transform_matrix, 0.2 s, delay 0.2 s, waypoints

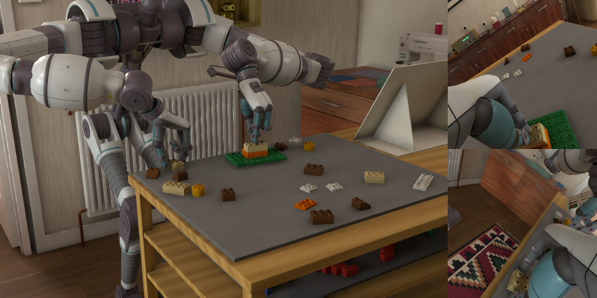R 534 -163 34, 1 0 -100, -6 100 0, 22, tips 21 28 153, 22 88 155, 9 54 92. L 634 59 80, -1 0 -100, -100 6 1, 0, tips 19 -48 153, 26 -62 154, 9 -56 79. Base. Camera 1788 -887 546, -77 55 -32, 59 81 -2
right matrix: -0.998 -0.056 0.008 0.534 -0.056 0.998 -0.003 -0.163 -0.007 -0.004 -1.000 0.034; gripper: 0.022; thumb: 0.021 0.028 0.153; index: 0.022 0.088 0.155; middle: 0.009 0.054 0.092
left matrix: -0.062 -0.998 -0.010 0.634 -0.998 0.062 -0.001 0.059 0.001 0.010 -1.000 0.080; gripper: 0.000; thumb: 0.019 -0.048 0.153; index: 0.026 -0.062 0.154; middle: 0.009 -0.056 0.079
base: 0.000 0.000 0.000

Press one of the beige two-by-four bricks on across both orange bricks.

right gripper: 0.023; thumb: 0.022 0.028 0.153; middle: 0.009 0.054 0.093
left matrix: 0.114 -0.993 -0.010 0.635 -0.994 -0.114 0.003 0.058 -0.004 0.010 -1.000 0.076; thumb: 0.024 -0.075 0.142; index: 0.030 -0.037 0.142
